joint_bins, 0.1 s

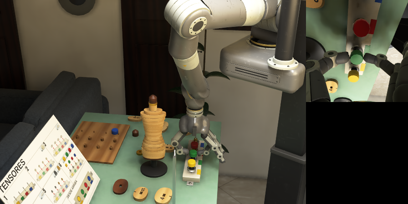R joints -81 76 -25 137 127 45 63, 236 173 55, 0 0 -100, -83 -56 0, 29, tips 0 -28 157, 30 110 169, 0 24 160, -30 108 169. Torso joints 971. Base. Camera -520 1336 981, 56 -69 -45, -78 -63 -1

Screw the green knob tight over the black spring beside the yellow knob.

129 127 129 128 129 127 132 44 128 131 128 128 141 118 128 126 128 128 141 119 128 128 128 128
